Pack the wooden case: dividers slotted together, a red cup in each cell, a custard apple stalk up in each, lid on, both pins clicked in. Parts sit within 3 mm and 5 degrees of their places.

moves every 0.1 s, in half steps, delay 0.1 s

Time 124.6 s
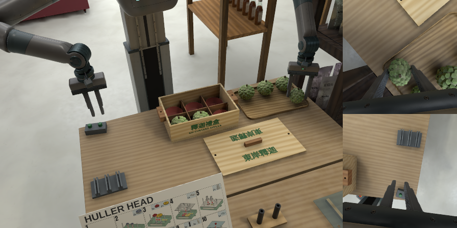C541 R412690473500600500404500474026e333594487 L639733535496599487403500526070e628604601

L486384499500484500500
L473374493500472502500
L449390489500462500500
L425420478500456500500
L397452473500454500500
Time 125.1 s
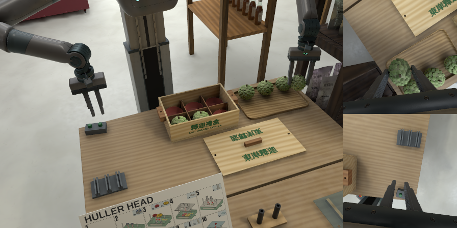C541 R412690473500600500404500474026e333594487 L636712534499599486401500512070e630593611

L380474465500454502500e502506468
L370486464500454502500
L368490465500454502500
L368490465500454502500
L368490465500454502500
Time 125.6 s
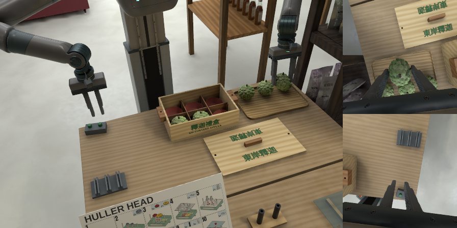C541 R412690473500600500404500474026e333594487 L611705527504599486402501478070e630594606

L368490465500454502500e489542415
L368490465500452502500e483546403
L368492465500452500500e477550394
L368496465500454500500e468558388
L368498465500454500500e458564384
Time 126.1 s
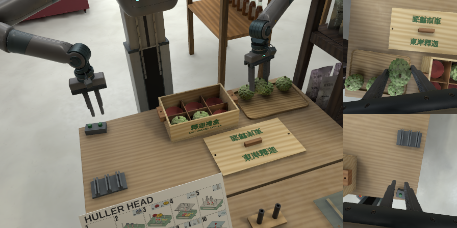C541 R412690473500600500404500474026e333594487 L583704519508599488416500446070e627603588

L368500465500454502500e450566385
L370500466500454502500e442566387
L374500468498456502500e433564390
L391500474498462502500
L418500481498472500500
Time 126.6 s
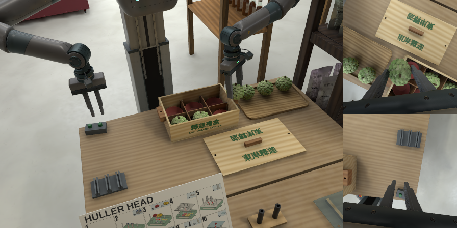C541 R412690473500600500404500474026e333594487 L556704511511599492439500421070e616617563

L449498489500482502500
hold
L494498501
hold
hold
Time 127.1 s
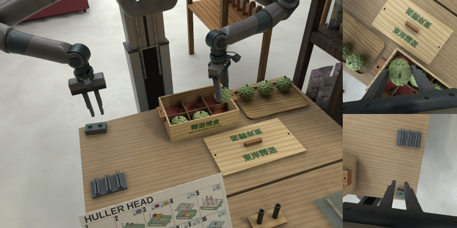C541 R412690473500600500404500474026e333594487 L544705508511599493450500413070e609623554

hold
L500498502500500498500
hold
L500510502
L502524502
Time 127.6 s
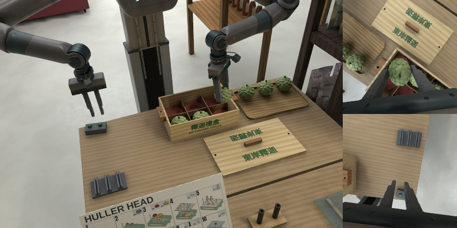C541 R412690473500600500404500474026e333594487 L544705508512599493450500413070e609623554

L502554502
L502578502e482534507
L502598502e478542508
L502600502e475544505
L501588504498500500500e478540508
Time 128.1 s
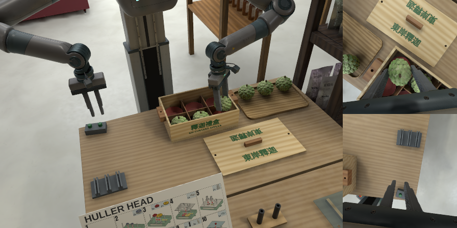C541 R412690473500600500404500474026e333594487 L544720508512599494450501413070e606629555

L499568504e481532505
L500546502
L500532502
L502516502
hold
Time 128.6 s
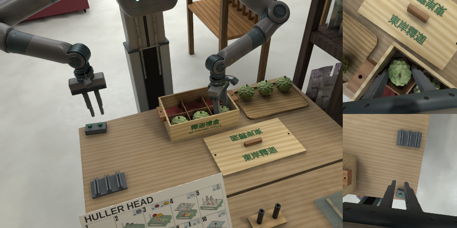C541 R412690473500600500404500474026e333594487 L544733508513599493450500413070e603636556

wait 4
L502498502
hold
hold
L502500502500500500515
hold
hold
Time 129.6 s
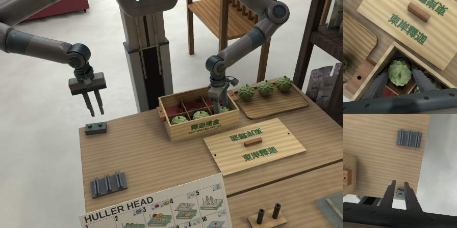C541 R412690473500600500404500474026e333594487 L544734508512599493450500413084e603636557

hold
L500490502
L500474502
L498446502
L497414504e520462490
L501388504e527448487
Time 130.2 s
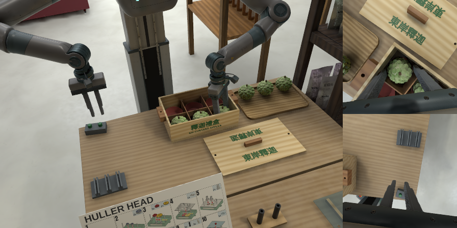C541 R412690473500600500404500474026e333594487 L544728509512599493450500413085e603635557

L503376505e529442487
L508392510500506500500e529446495
L515422519500516500500
L522456526502528500515
L527480531502536500500
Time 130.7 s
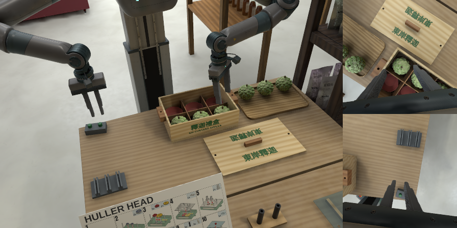C541 R412690473500600500404500474026e333594487 L546707510512599492446499416085e610624556

L528494534500542500500
L532502536500544500500
L533504539500546500500
L533506539500546500500e530468546
L533506539500546500500e530466546
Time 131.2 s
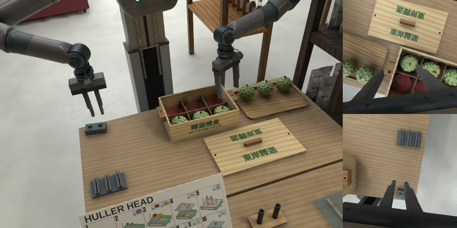C541 R412690473500600500404500474026e333594487 L552706517509599489422500437100e617618564

L533506539500546498500
L535506539500546500500
L533504541500546500500
L535504539500546500500
L533504541500546500500
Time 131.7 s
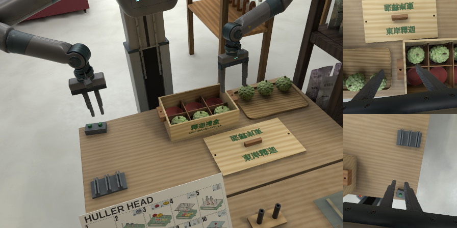C541 R412690473500600500404500474026e333594487 L559707525505599486405500468100e623611576

L533506539500544500500
L533506541500544500500
L533506541500544500500e514466545
L533506541500546498500
L533506539500546498500
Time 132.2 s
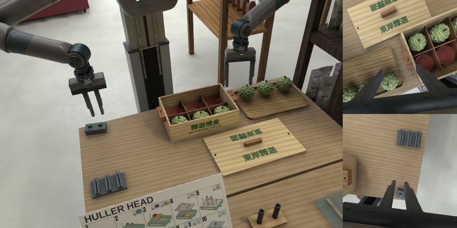C541 R412690473500600500404500474026e333594487 L567709534500599486400500501100e627605588

L533506539500546500500
L533508539500546500500
L531512538500546500500
L530516538500546500500
L528520536500546500500
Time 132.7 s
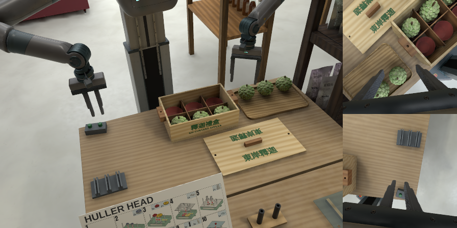C541 R412690473500600500404500474026e333594487 L574711542495599486406500535100e629598598

L526522533500546500500
L525526531500544498500
L521528528500542498500
L518528524500536500500e499504508
L511522518500528500500e499506508
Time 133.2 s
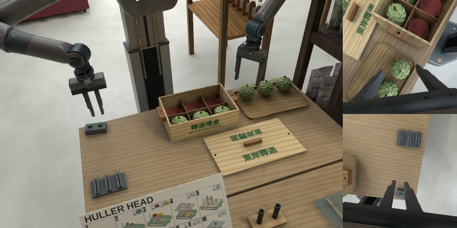C541 R412690473500600500404500474026e333594487 L579717548491599489423500564100e630596603

hold
L501502504
hold
hold
L500514500
L498534498
